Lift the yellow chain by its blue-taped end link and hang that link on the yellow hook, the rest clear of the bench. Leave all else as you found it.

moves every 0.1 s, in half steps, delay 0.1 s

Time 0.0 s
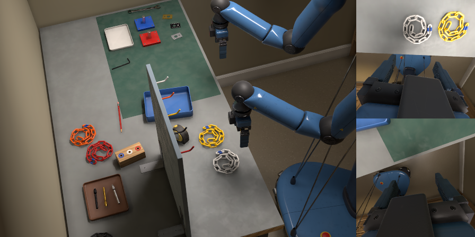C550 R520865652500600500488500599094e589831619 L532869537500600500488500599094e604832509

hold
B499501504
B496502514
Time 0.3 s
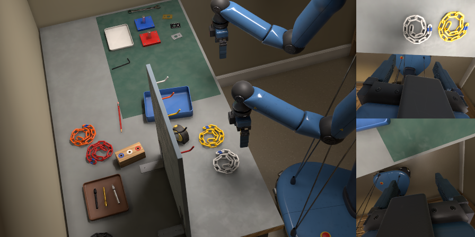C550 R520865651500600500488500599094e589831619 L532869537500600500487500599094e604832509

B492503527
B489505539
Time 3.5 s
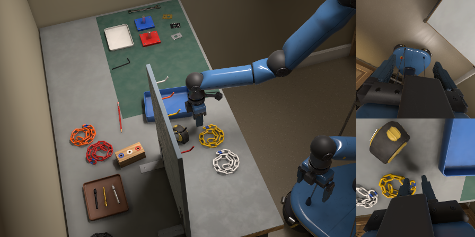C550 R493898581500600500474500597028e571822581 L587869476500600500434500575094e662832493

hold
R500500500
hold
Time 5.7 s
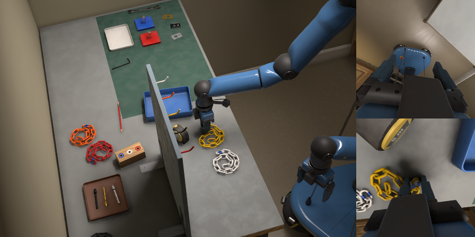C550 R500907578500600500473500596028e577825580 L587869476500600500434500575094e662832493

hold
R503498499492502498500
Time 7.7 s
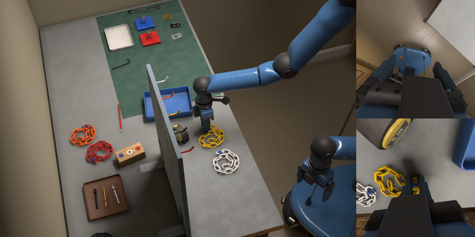C550 R500902578500600493474507596019e578826581 L587869476500600500434500575094e662832493

R503402495499500518500
R503384490498500524500
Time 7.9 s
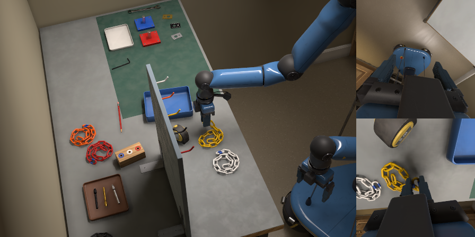C550 R500891578493600493474505596019e584829581 L587869476500600500434500575094e662832493

R504378489500500530500
R504376489501502532500
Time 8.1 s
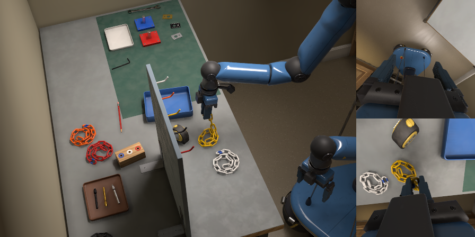C550 R501878576482598493474502596019e590832581 L587869476500600500434500575094e662832493

R503376486499504536500
R503376486498504538500
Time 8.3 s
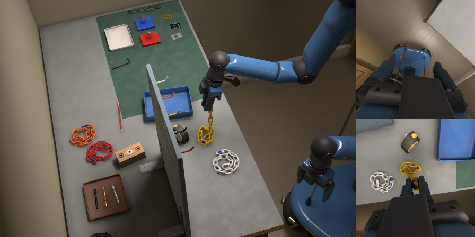C550 R501867575472596493474499597019e593833580 L587869476500600500434500575094e662832493

R504374489499504540500
R504372489498504542500
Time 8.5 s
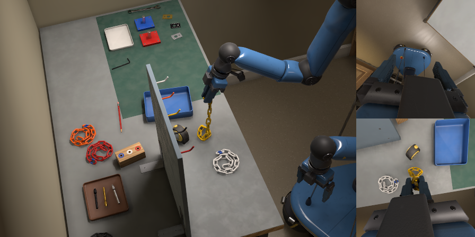C550 R502853574458591493476496597019e598834580 L587869476500600500434500575094e662832493

R503374486498506542500
R503374481497506544500
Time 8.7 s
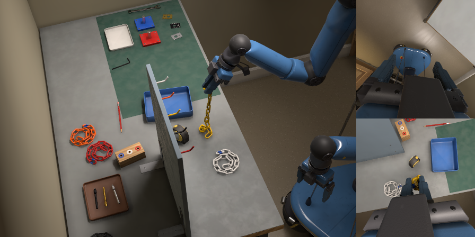C550 R502839572444583493479493598019e601835580 L587869476500600500434500575094e662832493

R503372477497506544500
R501374469498508542500
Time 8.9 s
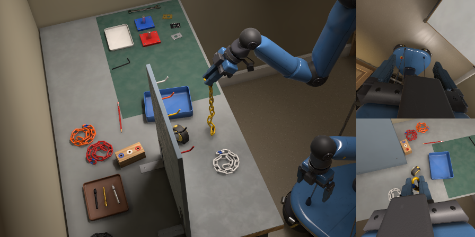C550 R503822569428569494483491598019e603835579 L587869476500600500434500575094e662832493

R501376457496508541500
R499384443495508538500
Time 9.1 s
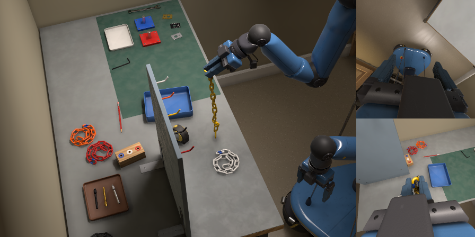C550 R503811566420560496487490599019e603835578 L587869476500600500434500575094e662832493

R500394429495508534500
R498406412495506529500
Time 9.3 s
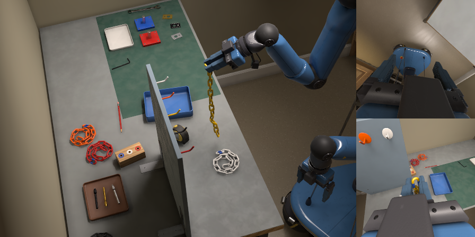C550 R503796557411546498493490599019e599834573 L587869476500600500434500575094e662832493

R495424400496504525500
R495448388498504517500
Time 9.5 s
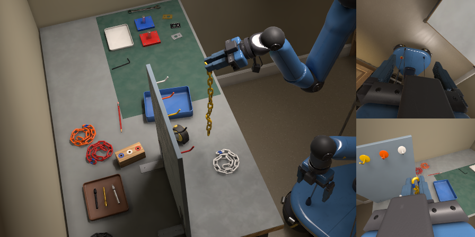C550 R502787546407537499495492600019e596832567 L587869476500600500434500575094e662832493

R492468382500502509500
R486486383
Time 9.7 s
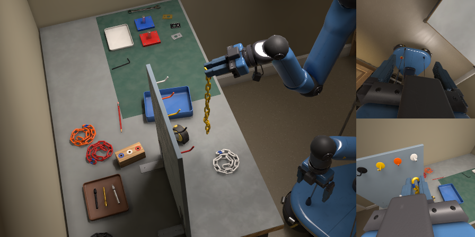C550 R502784536406534500497492600019e594831563 L587869476500600500434500575094e662832493

R479498393
R463506416
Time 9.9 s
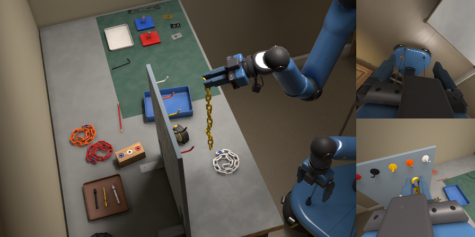C550 R500783523406533500497491600019e592829556 L587869476500600500434500575094e662832493

R450512441
R448512465
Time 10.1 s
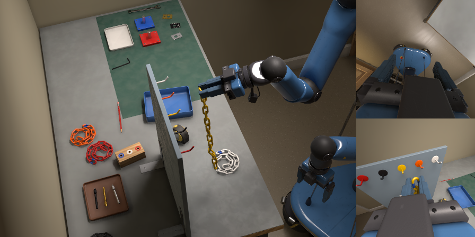C550 R495784514406533500497491600019e590826551 L587869476500600500434500575094e662832493

R453508481
R466506491
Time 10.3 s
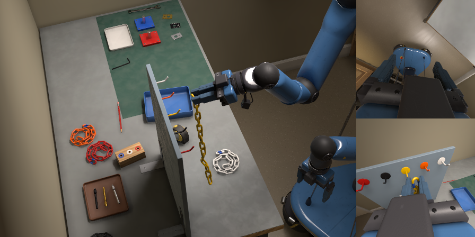C550 R490785511406533500497491600019e587824548 L587869476500600500434500575094e662832493

R482504495
R494502499
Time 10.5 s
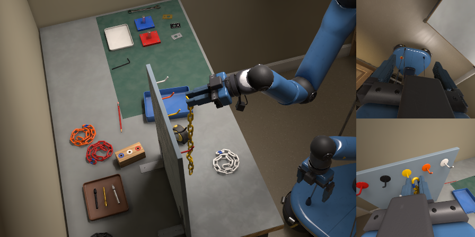C550 R486786510406533500497491600019e585823548 L587869476500600500434500575094e662832493

hold
hold
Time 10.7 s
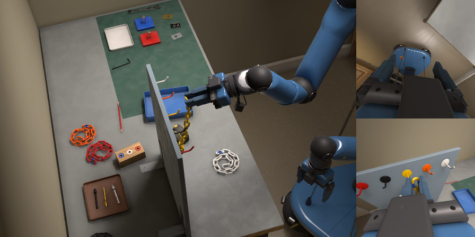C550 R486786510406533500497492600019e584822548 L587869476500600500434500575094e662832493

hold
hold
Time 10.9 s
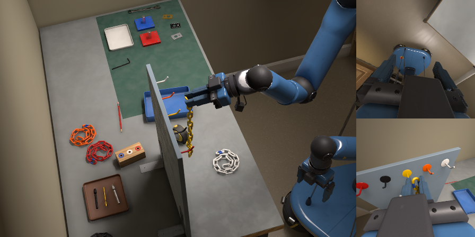C550 R486786510406533500497492600019e584822548 L587869476500600500434500575094e662832493

hold
hold
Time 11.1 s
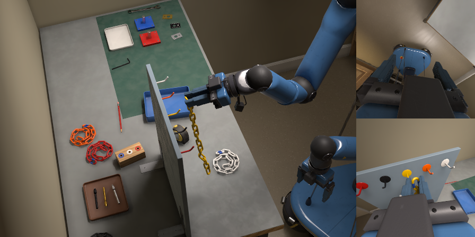C550 R486786510406533500497492600019e584822548 L587869476500600500434500575094e662832493

R500498500
hold
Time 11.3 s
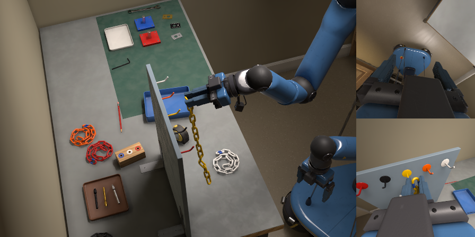C550 R486786510406533500497492600019e584822548 L587869476500600500434500575094e662832493

hold
hold
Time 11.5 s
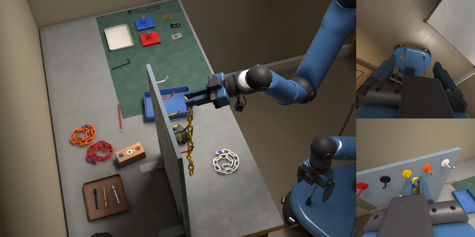C550 R486786510406533500497492600019e584822548 L587869476500600500434500575094e662832493

hold
hold
